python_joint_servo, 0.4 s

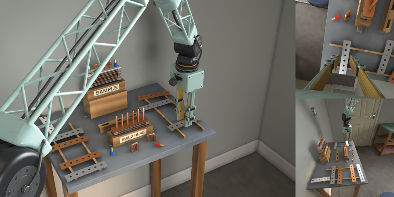R joints 58 63 80 0 37 29, 512 -779 839, 0 0 -100, 100 4 0, 44. Torso joints 245. Base. Camera -597 18 1795, 74 -41 -53, -49 -87 -1
arm.servo_j([1.018, 1.101, 1.400, 0.006, 0.642, 0.503])
arm.gripper.move(0.044)
torso.move(0.245)
base.move(0.000, 0.000, 0.000)

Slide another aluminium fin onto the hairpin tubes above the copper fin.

arm.servo_j([1.018, 1.106, 1.400, 0.007, 0.635, 0.503])
arm.gripper.move(0.022)
